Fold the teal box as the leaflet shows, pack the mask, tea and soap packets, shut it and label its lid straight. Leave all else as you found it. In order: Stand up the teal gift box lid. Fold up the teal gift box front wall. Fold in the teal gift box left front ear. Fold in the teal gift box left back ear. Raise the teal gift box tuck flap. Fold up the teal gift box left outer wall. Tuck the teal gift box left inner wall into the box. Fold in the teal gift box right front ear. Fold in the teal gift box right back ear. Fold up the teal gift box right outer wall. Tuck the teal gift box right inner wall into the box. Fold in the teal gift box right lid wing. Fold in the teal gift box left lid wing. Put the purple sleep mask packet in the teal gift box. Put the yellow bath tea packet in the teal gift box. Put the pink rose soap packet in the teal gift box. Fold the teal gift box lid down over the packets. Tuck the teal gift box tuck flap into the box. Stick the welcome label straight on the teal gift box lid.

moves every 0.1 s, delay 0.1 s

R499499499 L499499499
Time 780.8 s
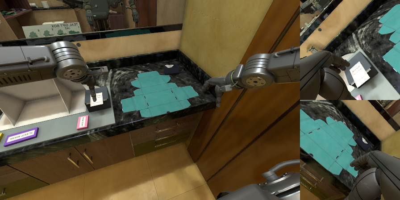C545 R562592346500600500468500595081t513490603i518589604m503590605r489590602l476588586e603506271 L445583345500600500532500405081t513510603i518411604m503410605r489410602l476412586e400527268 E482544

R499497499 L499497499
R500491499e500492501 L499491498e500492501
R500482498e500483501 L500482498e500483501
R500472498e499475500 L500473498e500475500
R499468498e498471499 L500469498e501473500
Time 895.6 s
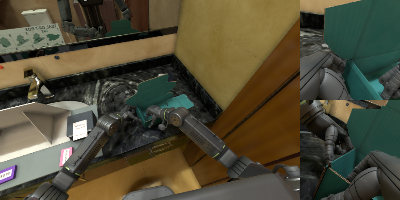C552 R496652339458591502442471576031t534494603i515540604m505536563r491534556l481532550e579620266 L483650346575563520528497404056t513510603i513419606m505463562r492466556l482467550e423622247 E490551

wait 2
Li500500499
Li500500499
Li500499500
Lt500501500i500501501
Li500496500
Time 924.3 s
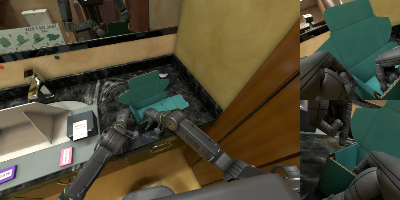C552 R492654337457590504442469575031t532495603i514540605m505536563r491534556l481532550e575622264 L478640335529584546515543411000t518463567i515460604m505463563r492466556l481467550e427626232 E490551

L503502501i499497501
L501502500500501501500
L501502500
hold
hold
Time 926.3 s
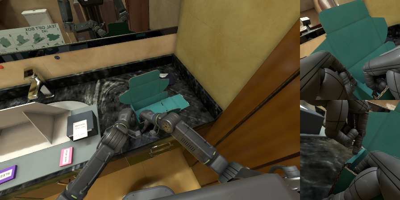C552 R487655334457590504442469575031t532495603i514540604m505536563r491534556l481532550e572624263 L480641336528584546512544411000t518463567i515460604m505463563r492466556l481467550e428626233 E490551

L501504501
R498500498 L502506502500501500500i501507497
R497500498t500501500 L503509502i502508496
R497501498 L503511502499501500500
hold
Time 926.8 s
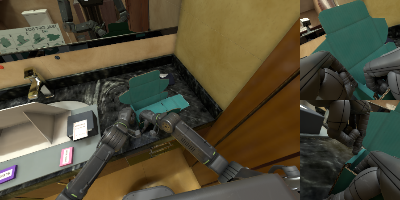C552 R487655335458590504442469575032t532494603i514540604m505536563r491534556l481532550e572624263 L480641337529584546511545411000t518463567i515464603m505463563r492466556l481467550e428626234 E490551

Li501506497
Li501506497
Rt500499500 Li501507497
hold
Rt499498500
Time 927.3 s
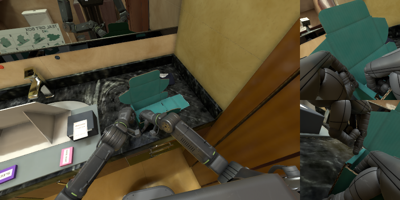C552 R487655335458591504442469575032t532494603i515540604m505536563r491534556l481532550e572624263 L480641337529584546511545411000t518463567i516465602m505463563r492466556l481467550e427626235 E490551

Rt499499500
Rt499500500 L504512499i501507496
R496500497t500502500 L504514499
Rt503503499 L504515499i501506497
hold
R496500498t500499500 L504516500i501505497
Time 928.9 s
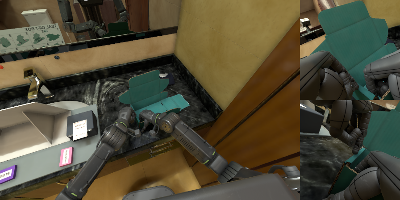C552 R487655335458591504442469576032t532494603i515540604m505536563r491534556l481532550e571624263 L480640337529583547511545412000t518463567i516469601m505463563r492466556l481467550e427626235 E490551

Rt499501499 L500503499i499500500
R499500498t499499500 L500505499i499499500
L501507498499500500500i499499501
R498500498t500499501 L501508499i499498501
hold
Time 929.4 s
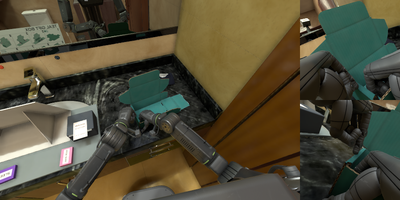C552 R487655335458591504442469575032t532494603i514540605m505536563r491534556l481532550e571624263 L480641337530583547511546412000t518463567i516468601m505463563r492466556l481467550e428626235 E490551

R500500500 L500500501500500500500i499499500
L499499502t500499500i498498500
Li498497500
Li498497500
Rt500501500 Li497497500
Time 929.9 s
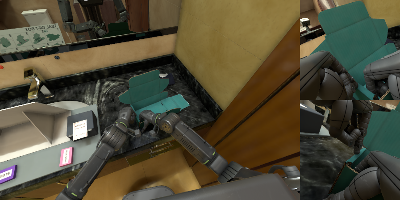C552 R487655335458591504442469576032t532494603i514540605m505536563r491534556l481532550e571624262 L480640337530583546511545411000t518464568i515465603m505463563r492466556l481467550e428626234 E490551

Li497497500
hold
Rt500492498 Li497496501
Rt500488496 Li497497501
Li496496501
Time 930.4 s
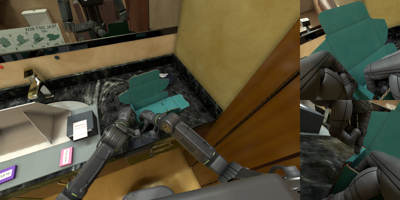C552 R487655334458591504442469575033t532493603i514541605m505536563r491534556l481532550e571624262 L480640337530583546511545412000t518464568i515463603m505463563r492466556l481467550e428626234 E490551

Li496495501
Li496495501
hold
Li496495501
hold
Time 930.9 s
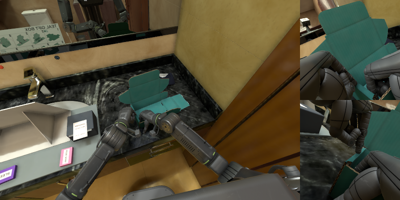C552 R487655334458591504442469575043t532483600i514541605m505536563r491534556l481532550e571624262 L480640337530583546511545412000t518463568i514459605m505463563r492466556l481467550e428626234 E490551

hold
Li496498500
Li497499500
Li497500499
hold
Li497501499
Li497499500
R500499499 L501499500i497499500
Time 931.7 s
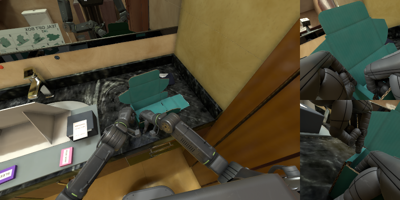C552 R487655334458591504442469575043t532483600i514540605m505536563r491534556l481532550e571624262 L480640337530583546511545412000t518463568i514459605m505463563r492466556l481467550e428626234 E490551

R499498499 L502498502499501501500i497498500
L502499503i497500500
R499498499 L501502502
R499498498 L500505500
R498499498 L500507500
L500509500
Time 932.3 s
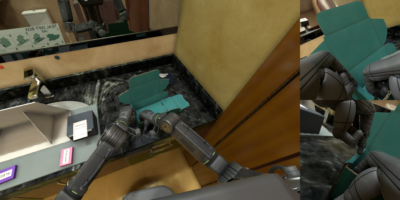C552 R487655335458591504442469575043t532483600i514540605m505536563r491534556l481532550e571624262 L481640338529584546510545411000t518463568i514460605m505463563r492466556l481467550e427626236 E490551

R497500499 L500511500
L500512501
R497500498 L500512501i498500500
hold
Li498501499
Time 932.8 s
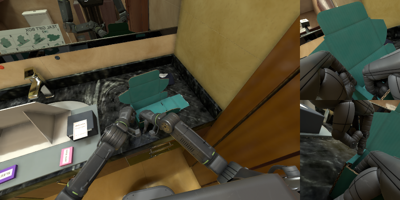C552 R487655335458591505442469576043t532483600i514541605m505536563r491534556l481532550e571624263 L480641339530583547510546412000t518463568i514458605m505463563r492466556l481467550e427626236 E490551

hold
Li498502499
R496500499 Li499504499
L500514502i499503499
R495501499 L500516502
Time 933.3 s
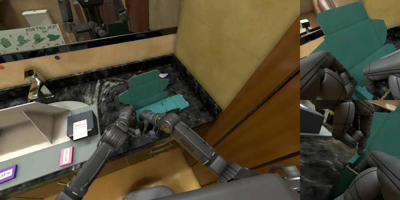C552 R487655335458591505442469576043t532483600i514541605m505536563r491534556l481532550e571624263 L480641339530583547510546412000t518463568i514458605m505463563r492466556l481467550e427626236 E490551

Li498501499
L500516501i498502499
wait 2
L499517501
R495502498 L499518502
Li499502499
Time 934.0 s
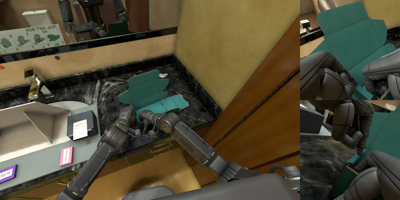C552 R486655335458591505442469576043t532483600i514541605m505536563r491534556l481532550e570624263 L480641339530583547510547412000t518463568i514459605m505463563r492466556l481467550e427626236 E490551

hold
L499518502
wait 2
R496501500 Li499503499
R497500500
R499500501
R500499502 L499518502
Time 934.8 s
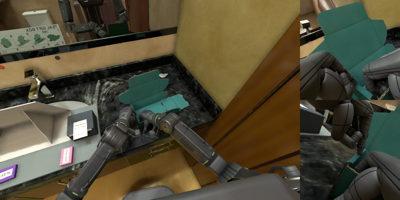C552 R487655335458591505442469576044t532483600i514542605m505536563r491534556l481532550e570624264 L480641339530583548510547412000t518463568i514458605m505463563r492466556l481467550e427626236 E490551

R501499503
Li499505498
R501501503 Li500506498
L499518504496499501500
R500501503 L499518503i500507498
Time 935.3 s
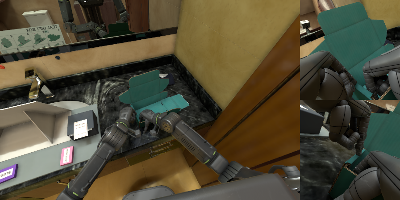C552 R487654336458591505442469575043t532483600i514541605m505536563r491534556l481532550e572624264 L480641339530583548510547412000t518463568i514457605m505463563r492466556l481467550e428626236 E490551

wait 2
Li501509497
hold
R500503504 Li501511496
R500504505
R500504505 L500517503i502512496
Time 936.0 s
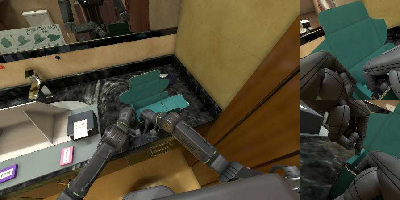C552 R488654336458591505442469575043t532483600i514540605m505536563r491534556l481532550e572624264 L480641339530583548511547412000t518463568i514456606m505463563r492466556l481467550e428626236 E490551

hold
hold
Li502514495
Li503514494
hold
R501499504 Li503515494
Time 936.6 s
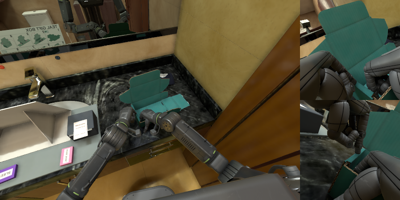C552 R488655336458591505442469575043t532483600i514540605m505536563r491534556l481532550e572624265 L480641339530583548511547412000t518463568i514456606m505463563r492466556l481467550e428626236 E490551

R505494506 Li503516493
R509489509 Li504517493
R511486510
R513484512
R514482512
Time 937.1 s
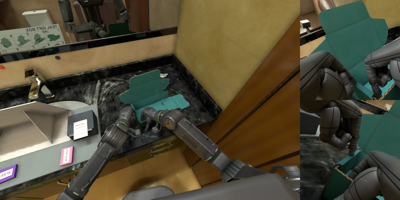C552 R490652338458591505442469575043t532483600i514540605m505536563r491534556l481532550e574623266 L480641339530583548511547412000t518463568i514456606m505463563r492466556l481467550e428626236 E490551

R515480511 Li504517492
R515479511 Li504518492
R516478511
R516477512
R514481510
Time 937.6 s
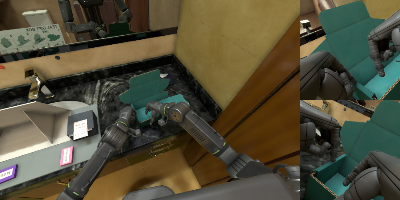C552 R497643342458591505442469575043t532483600i514540605m505536563r491534556l481532550e579620270 L480641339529583548511547412000t518463568i514456606m505463563r492466556l481467550e428626236 E490551

R509488507 Li504518492
R504495504 Li504519491
Li505519491
Li505520491
hold
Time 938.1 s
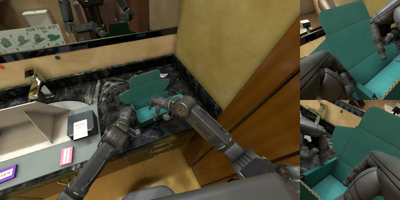C552 R500637344458591505442469575043t532483600i514540605m505536563r491534556l481532550e582617272 L480641339529583548511547412000t518463568i514457605m505463563r492466556l481467550e428626236 E490551

Li505520490
Li505521490
hold
R499501501 Li506522489
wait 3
Rt494524504
Rt489546492
Rt489550470 Li506522488
Rt492533468 Li506523488
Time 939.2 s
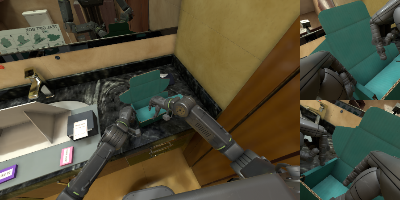C552 R500637344458591505442469575022t527504603i514540605m505536563r491534556l481532550e582617272 L480641339529583548511547412000t518463568i514458605m505463563r492466556l481467550e428626236 E490551

Rt496512476
Rt497502491 Li507523487
Rt499501495
Rt499500496 Li507524487
Rt500500497
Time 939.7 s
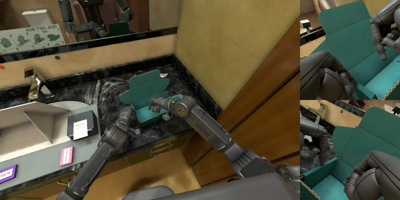C552 R500637344458591505442469575000t518537570i514540605m505536563r491534556l482532550e582617272 L480641339529583548511547412000t518463568i514458605m505463563r492466556l481467550e428626236 E490551

R494500503502500501500
R483499507506498503500
R472498511509497506500 Li507524486
R466498513511497507500
R465498512511497507500
